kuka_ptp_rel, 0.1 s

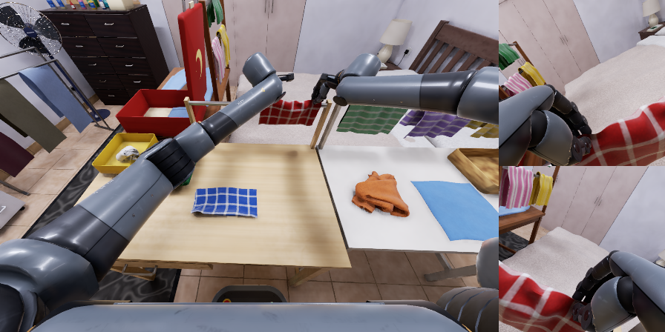R joints 97 66 -110 83 73 -25 65, 774 -269 1042, 20 18 -96, 98 -9 19, 0, tips 18 41 121, 24 57 123, 6 59 124, -14 62 121. L joints 72 8 -44 55 24 -61 57, 780 -82 1046, 21 -21 -96, -98 0 -21, 0, tips 17 -42 121, 24 -57 124, 6 -58 124, -14 -59 121. Torso joints 650. Base. Head 0 50. Camera 127 0 1400, 64 0 -77, 0 -100 0

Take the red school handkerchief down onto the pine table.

R: GRIP(0.0)
L: PTP_REL {A1 0.11, A2 -0.02, A3 0.04, A4 -0.09, A5 0.06, A6 -0.02, A7 -0.06}
